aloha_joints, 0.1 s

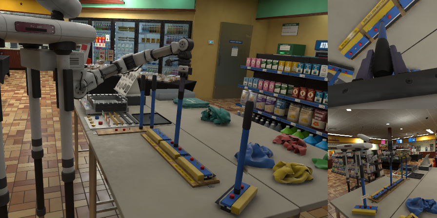R joints -4 108 75 81 73 108 151, 658 -341 369, -1 1 -100, 80 60 -1, 30. Torso joints 675. Base. Camera -419 -1160 583, 73 64 -24, 66 -74 6
[-0.071, 1.885, 1.302, 1.420, 1.273, 1.882, 2.634, 0.28, 0.675, 0.000, 0.000, 0.000]

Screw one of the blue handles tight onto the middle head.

[-0.070, 1.886, 1.302, 1.419, 1.273, 1.883, 2.633, 0.37, 0.675, 0.000, 0.000, 0.000]
